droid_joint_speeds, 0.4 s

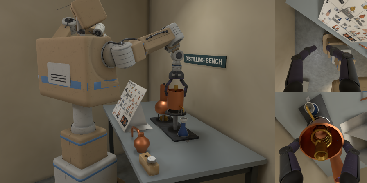R joints 113 19 -127 69 -70 30 22, 492 -279 241, 0 0 -100, -44 90 0, 92, tips 0 -55 146, 0 54 147. L joints 137 29 -125 98 -74 36 -118, 406 279 352, 0 0 -100, 0 -100 0, 26, tips 0 22 146, 0 -21 147. Torso joints 499. Base. Camera -644 -902 525, 76 62 -21, 63 -78 -1

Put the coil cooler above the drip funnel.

[-0.01, 0.01, 0.00, 0.01, 0.01, -0.01, 0.01, 0.39, 0.000, 0.000, 0.000, 0.000, 0.000, 0.000, 0.00, 0.00, 0.00, 0.00, 0.00, 0.00, 0.00, 0.79, 0.000, 0.000, 0.000, 0.000, 0.000, 0.000, 0.000, 0.000, 0.000, 0.000]
